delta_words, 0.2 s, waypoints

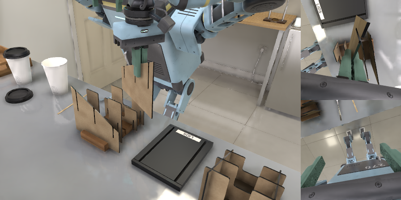R -145 166 877, 0 100 0, -77 0 64, 110. L -20 259 552, 0 100 -1, -87 0 -49, 2. Base. Camera 497, 1 53 85, 100 -3 0

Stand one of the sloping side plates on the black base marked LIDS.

R right 0 L right 70 down 10 near 60 cw 33 tipright 3 close 2 B500500500
